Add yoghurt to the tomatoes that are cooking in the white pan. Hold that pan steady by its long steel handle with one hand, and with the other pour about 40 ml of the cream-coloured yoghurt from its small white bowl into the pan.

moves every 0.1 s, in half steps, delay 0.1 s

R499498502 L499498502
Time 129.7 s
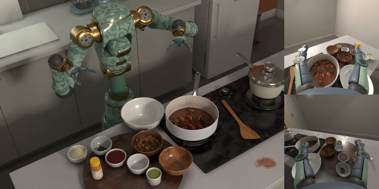C539 R433719553581512443443501418083t500451596i500549597e392771602 L530714588493514401400503508083t500550596i500451597e554740681

Rt500498499i500502499
Rt500491495i500509495
Rt500483489i500517489
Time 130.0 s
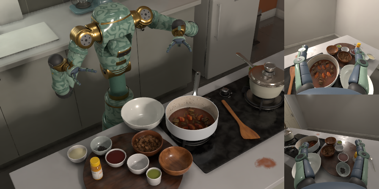C539 R433718553581513443443501418083t500449596i500550596e392771601 L530714588493514401400503508083t500550596i500451597e554740681

Rt500480485i500521485
Rt500485487i500517486
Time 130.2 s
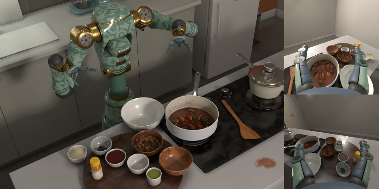C539 R433718553581513443443501418083t500439590i500559591e392771601 L530714588493514401400503508083t500550596i500451597e554740681

Ri500510491
hold
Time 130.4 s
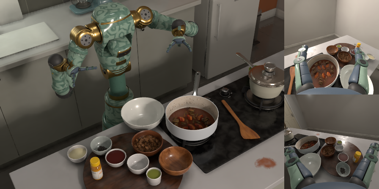C539 R433718553581513443443501418083t500430583i500569584e392771601 L530714588493514401400503508083t500550596i500451597e554740681

Rt500497497
R498500503i500500499 Lt500499500i500501500
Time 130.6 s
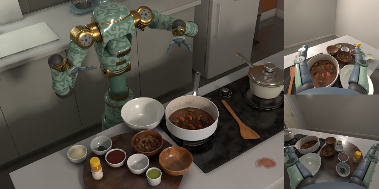C539 R433718553581513443443501418083t500430582i500572581e392771601 L530714588493514401400503508083t500550596i500451597e554740681

R496504502502500501500t500504504i500496504 L501502506501500498500t500490500i500512500
R494512498502498504500t500505504 L504508511506500499500t500488500
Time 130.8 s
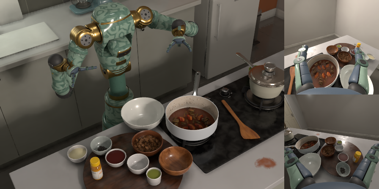C539 R433719553581513443443501418083t500427580i500572581e392771602 L530714588493514401400503508083t500549596i500452597e554740681

R486526492504498508500i500498502 L508516519510502500500t500489500i500511500
R478544486508498513500t500502502 L515528526514504498500t500492499i500509499
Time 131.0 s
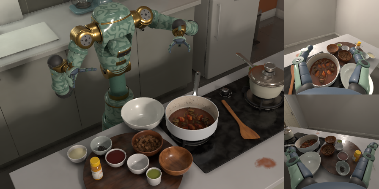C539 R432721552582515444443501418083t500432584i500568585e391771602 L531715589493517402400504508067t500540597i500461597e555739682

R470560483512496521500t500502502 L524540535521504498500t500494500i500504500
R465574477514494525500t500499499i500505495 L531550543527504497500i500504500
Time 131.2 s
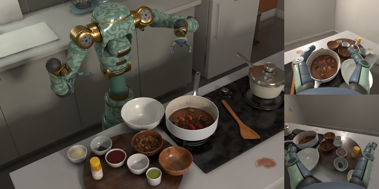C539 R430727550581522446444500417083t500433585i500567586e390771604 L533719592491523403401504510058t500535596i500466597e555736687

R460582473514494528500t500506504i500495504 L534554548531504495500t500497501i500514499
R459584472516494529500t500501501i500501499 L536556549532504497500t500501500i500502500
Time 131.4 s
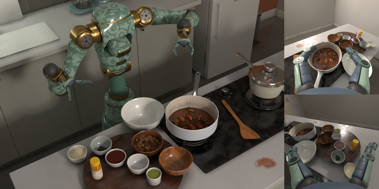C539 R427733548580530448446500416083t500433585i500568585e388771607 L536724596490531405401504512055t500533597i500467597e554730695

R461586471516494529500 L535558551532506497500t500500499i500501500
R461586471516494529500i500500499 L535560551532506497500t500500499i500494500
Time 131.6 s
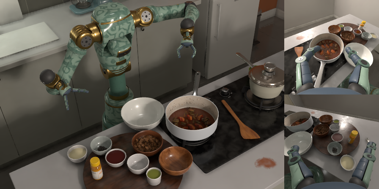C539 R422743545577542452448499415083t500436587i500566587e385770609 L540730601489542410401504514047t500532597i500474597e553722702

R459586472517494528500 L534560548532504497500
R459584472517492528500i500498501 L534558548534504495500i500498500
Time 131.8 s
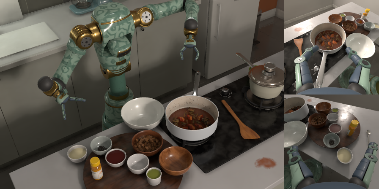C539 R418753542573553457450498413083t500435586i500568585e382769609 L544737607488553416401503516051t500533596i500471597e552714706

R461584471516492529500t500504503i500492506 L535556551532506497500
R463584473514494528500t500516509i500475513 L533556549532506497500
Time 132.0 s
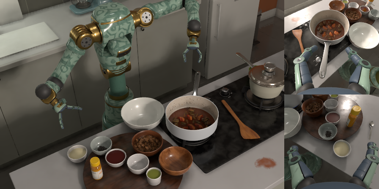C539 R412765537567565465454499411083t500435586i500566586e380767609 L549746613488566426402502519053t500532596i500469597e550710707

R466574475514496525500t500501500i500494504 L531550543528504496500
R470562480512496521500t500496496i500506495 L525542536522504497500
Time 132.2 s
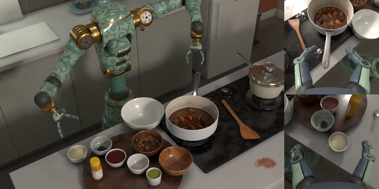C539 R408774534560574470456499410083t500443592i500554594e378765607 L553752618487574435402501521053t500532596i500468597e550708708

R478546486508496516500t500491494 L517530528517504498500
R486530492504498511500i500509494 L511520518511502498500
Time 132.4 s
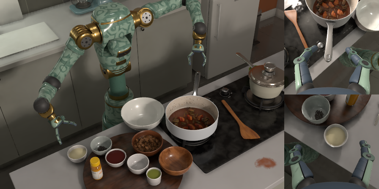C539 R405781532555579474457500410083t500437588i500559591e378763605 L556756622487579441403500522053t500532596i500469597e550707708

R491514496502500507500 L504510511506500499500
hold
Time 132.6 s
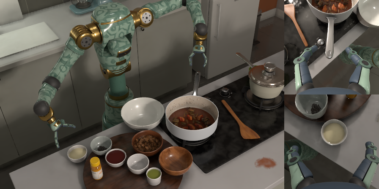C539 R404784531552582476458500409083t500435586i500564587e378762604 L557758623487581444403500523053t500532596i500469597e550708708

hold
L499498502500500500500
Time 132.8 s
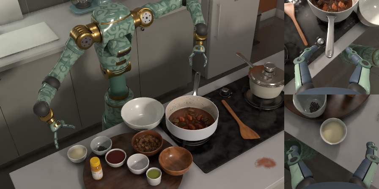C539 R404784531552582476458500409083t500435586i500565587e378762603 L557758624487582444403500523053t500532596i500469597e550708708

hold
hold
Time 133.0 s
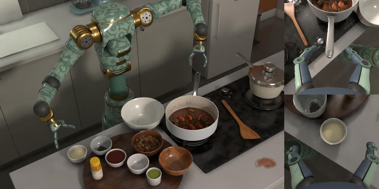C539 R404784531552582476458500409083t500435586i500565587e378762603 L557758624487582444403500523053t500532596i500469597e550708708

R500498503
hold
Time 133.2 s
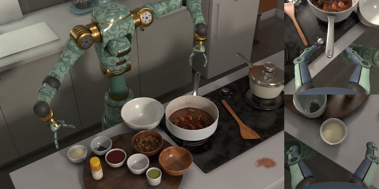C539 R404784531552582476458500409083t500435586i500565587e378762603 L557758623487582444403500523053t500532596i500469597e550708708

hold
L499500502t500499500i500501500
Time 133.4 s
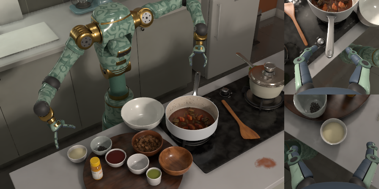C539 R404784531552582476458500409083t500435586i500565587e378762603 L557758623487582444403500523053t500532596i500469597e550708708

R503506500 L500506497t500496500i500506500
R508514496 L497512490t500489500i500515499
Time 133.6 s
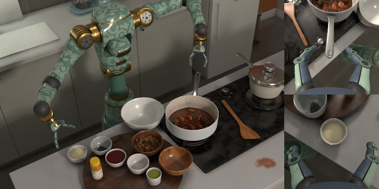C539 R404784531552582476458500409083t500435586i500565587e378762603 L557759623487582444403500523052t500532596i500469597e550708708

R514528491 L494526481t500496500i500506500
R520542487 L492538474t500488499i500516497
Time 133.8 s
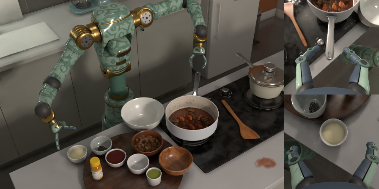C539 R405785531552582476458500409083t500435586i500565587e378763603 L557760622487582444403500523043t500528596i500474597e551711707

R524548485 L491546468t500502500i500495500
R528550486t500501500 L492548467t500502500i500496500
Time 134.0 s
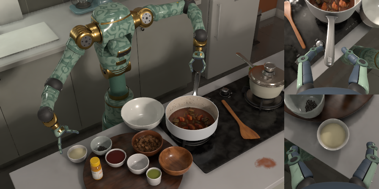C539 R408791529552582476458500409083t500435586i500565587e381764602 L556766618487582444403500523029t500522596i500482596e552718705

R524544488t500504503i500492505 L493540472
R519532492i500496503 L494530481t500500501i500498500
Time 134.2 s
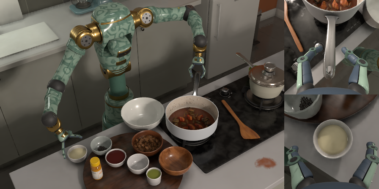C539 R411797527552582476458500409083t500435586i500565587e384765601 L555771614487582444403500523037t500525596i500477596e553727702

R512522497t500504503i500496503 L494522488t500499500
R508514499t500506504i500491505 L494514491
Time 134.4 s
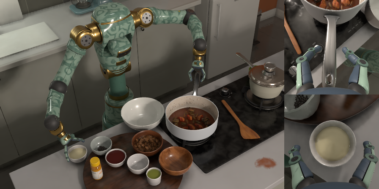C539 R413800526552582476458500409083t500438589i500560590e386766600 L555774612487582444403500523038t500525596i500476596e553732699

R506506499t500501500i500499501
Rt500500501
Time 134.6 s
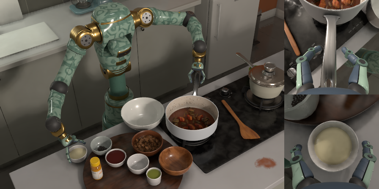C539 R414802526552582476458500409083t500441591i500557592e387767599 L554775611487582444403500523037t500524596i500476596e552734698

Rt500499499 L499500502
Ri500499501 Lt500499500i500501500
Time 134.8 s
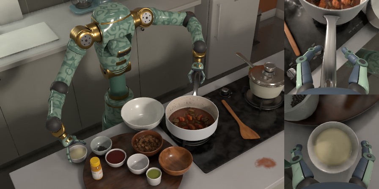C539 R414802525552582476458500409083t500440590i500558591e387767599 L554775611487582444403500523037t500524596i500476596e552734698

Rt500503502i500498501 Lt500493499i500510499
Lt500499500i500501500
